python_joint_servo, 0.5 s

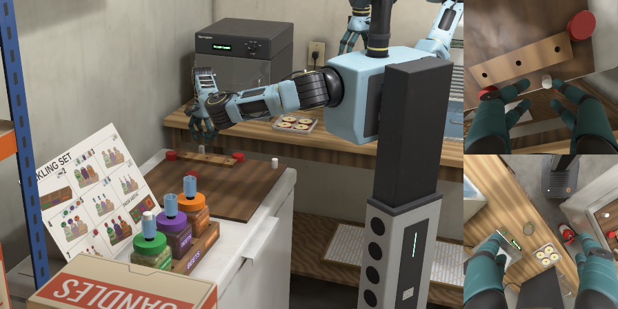R joints -8 133 37 119 -41 88 136, 348 -220 358, 0 0 -100, 0 100 0, 112, tips 19 -66 131, 19 66 131, -19 66 131, -19 -66 131. L joints 64 37 -59 69 -114 97 41, 572 275 80, -2 0 -100, 96 27 -2, 32, tips 19 24 131, 19 -24 132, -19 -24 131, -19 24 131. Torso joints 734. Base. Camera -1202 1355 905, 76 -51 -40, -56 -83 0
right.servo_j([-0.131, 2.322, 0.654, 2.075, -0.716, 1.537, 2.371])
right.gripper.move(0.112)
right.move_thumb(0.019, -0.066, 0.131)
right.move_index(0.019, 0.066, 0.131)
right.move_middle(-0.019, 0.066, 0.131)
right.move_ring(-0.019, -0.066, 0.131)
left.servo_j([1.119, 0.641, -1.025, 1.196, -1.988, 1.685, 0.711])
left.gripper.move(0.032)
left.move_thumb(0.019, 0.024, 0.131)
left.move_index(0.019, -0.024, 0.132)
left.move_middle(-0.019, -0.024, 0.131)
left.move_ring(-0.019, 0.024, 0.131)
torso.move(0.734)
base.move(0.000, 0.000, 0.000)

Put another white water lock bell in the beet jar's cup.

right.servo_j([-0.131, 2.320, 0.653, 2.074, -0.716, 1.538, 2.370])
left.servo_j([1.130, 0.561, -1.050, 1.090, -2.024, 1.628, 0.693])
left.move_index(0.019, -0.024, 0.131)
